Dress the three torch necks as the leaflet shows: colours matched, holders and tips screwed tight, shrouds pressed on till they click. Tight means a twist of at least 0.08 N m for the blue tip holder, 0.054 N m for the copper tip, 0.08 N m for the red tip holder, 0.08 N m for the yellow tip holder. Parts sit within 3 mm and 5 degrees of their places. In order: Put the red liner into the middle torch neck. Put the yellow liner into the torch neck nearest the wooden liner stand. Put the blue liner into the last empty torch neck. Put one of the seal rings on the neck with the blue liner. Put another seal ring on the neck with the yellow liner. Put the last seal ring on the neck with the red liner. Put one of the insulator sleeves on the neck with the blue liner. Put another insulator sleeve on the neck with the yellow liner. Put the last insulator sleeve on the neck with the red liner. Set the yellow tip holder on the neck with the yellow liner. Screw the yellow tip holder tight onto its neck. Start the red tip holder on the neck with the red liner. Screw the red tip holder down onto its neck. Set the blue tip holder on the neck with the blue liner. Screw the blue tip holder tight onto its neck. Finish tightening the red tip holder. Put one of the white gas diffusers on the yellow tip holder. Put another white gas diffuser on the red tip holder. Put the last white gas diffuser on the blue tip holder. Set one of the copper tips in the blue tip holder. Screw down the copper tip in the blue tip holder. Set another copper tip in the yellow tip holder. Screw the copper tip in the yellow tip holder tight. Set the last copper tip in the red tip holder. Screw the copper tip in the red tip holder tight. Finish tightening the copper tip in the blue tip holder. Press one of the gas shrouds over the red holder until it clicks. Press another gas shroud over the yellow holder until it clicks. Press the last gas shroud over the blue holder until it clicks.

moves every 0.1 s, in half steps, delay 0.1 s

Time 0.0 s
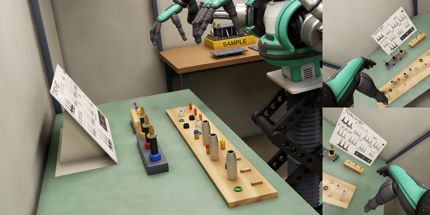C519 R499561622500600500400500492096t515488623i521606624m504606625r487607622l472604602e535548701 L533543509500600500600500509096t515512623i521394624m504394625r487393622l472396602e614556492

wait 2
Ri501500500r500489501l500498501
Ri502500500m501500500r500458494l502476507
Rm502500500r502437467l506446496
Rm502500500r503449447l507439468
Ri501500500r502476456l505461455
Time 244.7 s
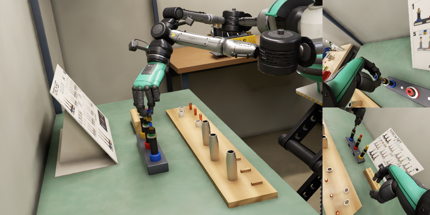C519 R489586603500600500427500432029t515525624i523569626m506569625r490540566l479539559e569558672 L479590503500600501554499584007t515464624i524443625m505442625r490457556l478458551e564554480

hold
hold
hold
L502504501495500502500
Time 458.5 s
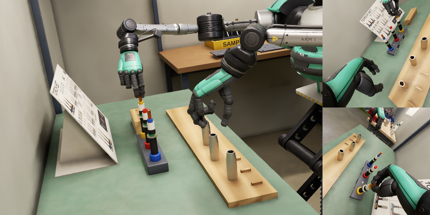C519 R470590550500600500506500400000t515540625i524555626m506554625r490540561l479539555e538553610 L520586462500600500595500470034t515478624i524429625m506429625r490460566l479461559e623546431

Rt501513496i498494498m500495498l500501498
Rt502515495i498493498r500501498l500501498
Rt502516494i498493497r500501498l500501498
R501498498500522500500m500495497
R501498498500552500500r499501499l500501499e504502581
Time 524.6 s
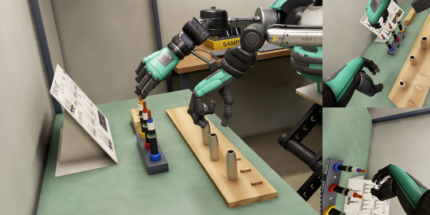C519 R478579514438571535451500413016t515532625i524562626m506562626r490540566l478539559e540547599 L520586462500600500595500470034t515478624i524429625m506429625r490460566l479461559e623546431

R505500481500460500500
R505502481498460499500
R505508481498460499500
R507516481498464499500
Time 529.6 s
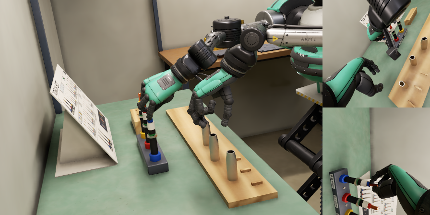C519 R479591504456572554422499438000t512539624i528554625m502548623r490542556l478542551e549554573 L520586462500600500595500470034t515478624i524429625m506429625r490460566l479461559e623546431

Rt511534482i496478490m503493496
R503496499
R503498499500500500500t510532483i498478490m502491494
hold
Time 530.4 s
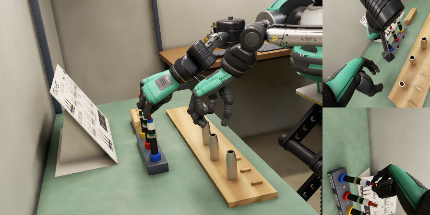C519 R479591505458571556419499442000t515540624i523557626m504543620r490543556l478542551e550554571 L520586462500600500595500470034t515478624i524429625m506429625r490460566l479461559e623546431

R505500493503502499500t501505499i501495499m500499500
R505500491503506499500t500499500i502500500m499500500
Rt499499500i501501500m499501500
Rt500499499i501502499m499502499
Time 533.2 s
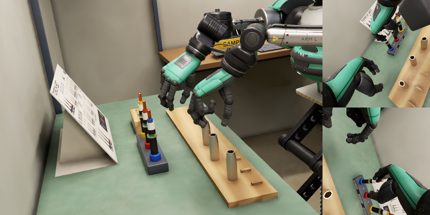C519 R501586502478594526423500436034t515522625i524571626m507571626r490541566l479539560e542549588 L520586462500600500595500470034t515478624i524429625m506429625r490460566l479461559e623546431

R567532498471496474500e486538544
R566548499473496475500
R565562499476496478500
R556570500481496482500
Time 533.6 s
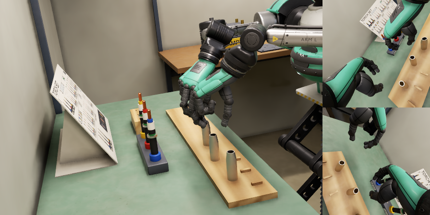C519 R515595501494600507425500433034t515522625i524571626m507571626r490541566l479539560e539556598 L520586462500600500595500470034t515478624i524429625m506429625r490460566l479461559e623546431

R541558498
R526540499497500497500
R513520499
hold
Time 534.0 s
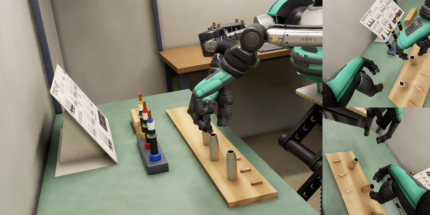C519 R523606501500600500426500432034t515522625i524571626m507571626r490541566l479539560e539565602 L520586462500600500595500470034t515478624i524429625m506429625r490460566l479461559e623546431

R500500500
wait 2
R496508500t500502500i500498500m500498500
R491516501t500504499i500497499m500498499
R491526501t500509499i500495499m500496499r500500498l500500498
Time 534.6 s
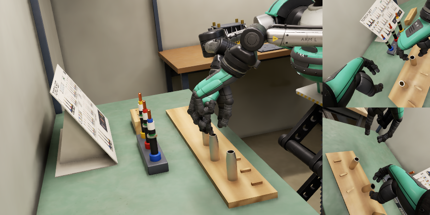C519 R523606500500600500426500432033t515523625i524571626m507571626r490541566l479539560e539566602 L520586462500600500595500470034t515478624i524429625m506429625r490460566l479461559e623546431

R495532502t500501500i500499500m500499500r500499500l499500500
R497530501l500500501e500508504
R500524500t500500501i500499500m500498500l500500501
R500514500t500504500i500495500m500495500r500500501
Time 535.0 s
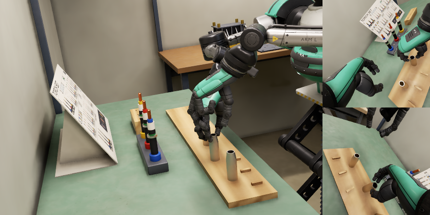C519 R522613501500600500426500432027t515527624i524568625m507569625r490540565l478539559e539569603 L520586462500600500595500470034t515478624i524429625m506429625r490460566l479461559e623546431

R502510501
Rt500505500i500496500m500495500
Rt500500499i499500500m500495500
Rt501507498i499497499m500498499r500500499l500500499
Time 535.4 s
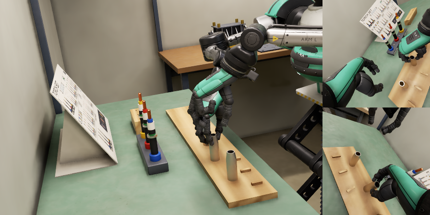C519 R522615501500600500426500432021t515528625i524564626m507564625r490540566l478539560e539569603 L520586462500600500595500470034t515478624i524429625m506429625r490460566l479461559e623546431

Rt501514496i499494498m499495497r500500497l501500497
hold
Rr500500497l501501497
Ri499494498r500500497l501500497
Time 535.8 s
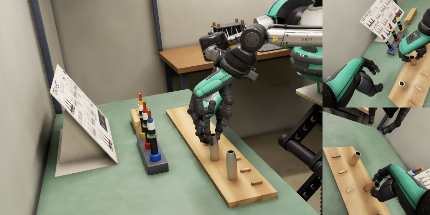C519 R522615501500600500426500432018t515530624i523564625m506563625r490540564l479539558e539569603 L520586462500600500595500470034t515478624i524429625m506429625r490460566l479461559e623546431

Ri499493498r500500497
R500498500t501513496r500500497l500500498
R500484500m500495498r500500497l500500498
R498466499t502514496l500500498
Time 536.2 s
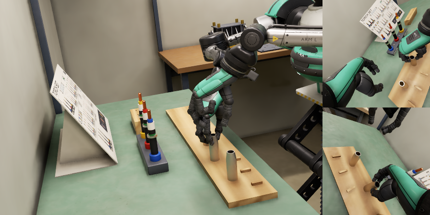C519 R522615501500600500426500433018t515530624i524563625m506563625r490540560l479539555e539569603 L520586462500600500595500470034t515478624i524429625m506429625r490460566l479461559e623546431

R495438502498498499500t502514496i499492498m500494498r500501498l500501498
R489414507498496499500t502515496
R475406514500494500500t502516495i499491497m500493497l500501499e495452509
R464410521500490500500m500492497r499501499l500501499
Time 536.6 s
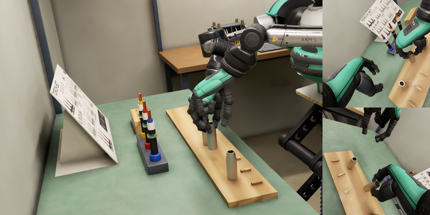C519 R521603501500600500427500432018t515531624i524564625m506563625r491540558l479540552e539565604 L520586462500600500595500470034t515478624i524429625m506429625r490460566l479461559e623546431

R451418528500488500500t502517495i498490497m500491497
R440428533500488500500l500501499
R430436538500486500500r500501499
R427442541500484500500
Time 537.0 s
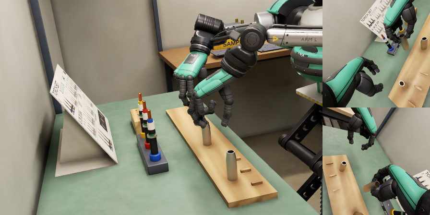C519 R511586507500600500433500426017t514531624i524563625m506563625r490541557l478541551e538557607 L520586462500600500595500470034t515478624i524429625m506429625r490460566l479461559e623546431

R424444544500484500500
R421446545500486500500r500502499
R419446544499486502500
R422452543499484502500
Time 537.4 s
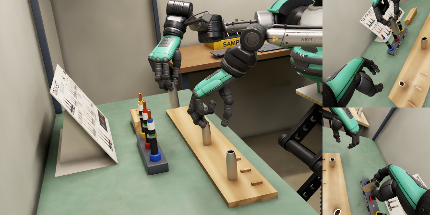C519 R495574516501600500441500419017t514531624i524563625m506563625r490542556l478542551e538553610 L520586462500600500595500470034t515478624i524429625m506429625r490460566l479461559e623546431

R424466542500486500500
R432482538500488500500
R449502528
R468516518501498503500
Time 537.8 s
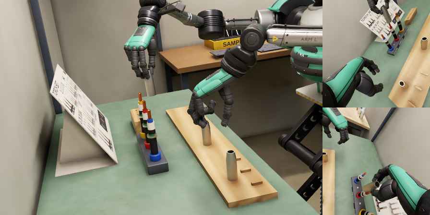C519 R479567524501600500450500413017t514531624i524563625m506563625r490543556l478542551e538550606 L520586462500600500595500470034t515478624i524429625m506429625r490460566l479461559e623546431

R484514509
R494506504
hold
hold
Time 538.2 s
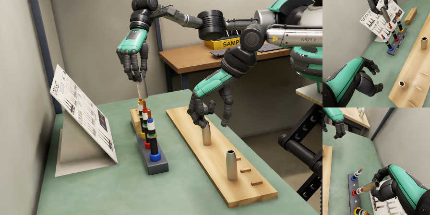C519 R474570527500600500451500413017t514531624i524563625m506563625r490543556l478542551e538550605 L520586462500600500595500470034t515478624i524429625m506429625r490460566l479461559e623546431

hold
R502512501499500504500e498506516
R504524501499500508500e499518530
R504536501e498520523
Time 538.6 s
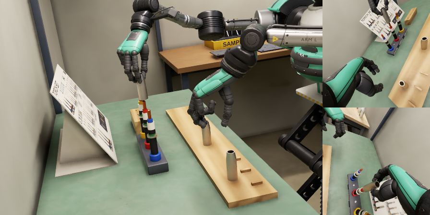C519 R474572527498600500451499413017t514531624i524563625m506563625r490543556l478542551e538551607 L520586462500600500595500470034t515478624i524429625m506429625r490460566l479461559e623546431

R502536501
R500536500
R500530500
R502520501
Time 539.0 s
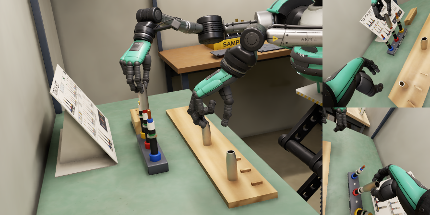C519 R475579527496600500451498413017t514531624i524563625m506563625r490543556l478542551e538555610 L520586462500600500595500470034t515478624i524429625m506429625r490460566l479461559e623546431

R502512501499506502500
R501504498499538502500
R501502498500572500500t503517494
R503500499500588500500
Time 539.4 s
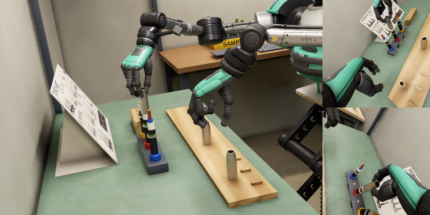C519 R475582527496600501436498423017t514531624i524563625m506563625r490543556l478542551e538557612 L520586462500600500595500470034t515478624i524429625m506429625r490460566l479461559e623546431

R503500499500592500500
R501500496502594501500e504472450
R500500496502588501500
R501502498502556501500
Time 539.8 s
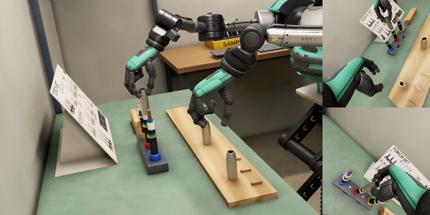C519 R475582527497600502402498479017t515531624i524563625m506563625r490543556l478542551e538553607 L520586462500600500595500470034t515478624i524429625m506429625r490460566l479461559e623546431

R502504501502522501500
hold
R499500502
hold
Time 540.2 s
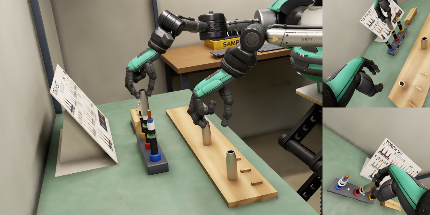C519 R475583527497600503400497496017t515531624i524563625m506563625r490543556l478542551e539551601 L520586462500600500595500470034t515478624i524429625m506429625r490460566l479461559e623546431

hold
hold
hold
R502500501t503521493i498488496m500489495
R502504501497500501500t504522492i498487496
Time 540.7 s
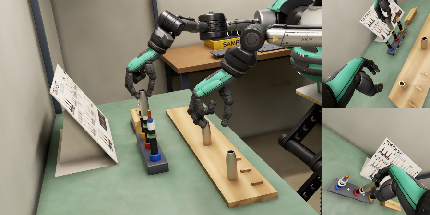C519 R475583526497600504400498495017t515531624i524563625m506563625r490543556l478542551e539551601 L520586462500600500595500470034t515478624i524429625m506429625r490460566l479461559e623546431

R502510501
R501512503
R502512501t503522492
R500510500
